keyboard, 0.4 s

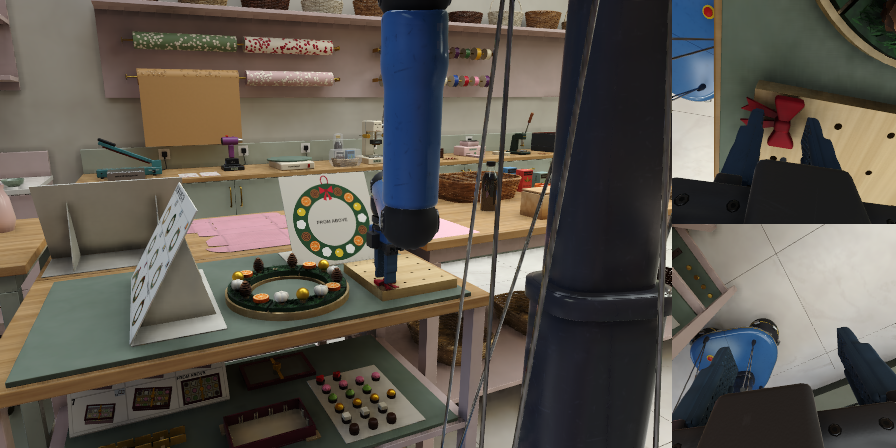R 710 255 1302, 0 100 0, 100 0 9, 94. L 118 400 1091, 0 100 0, -39 0 92, 37. Base. Camera 466, 0 24 97, 100 1 0

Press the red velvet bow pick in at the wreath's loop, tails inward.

L> f7
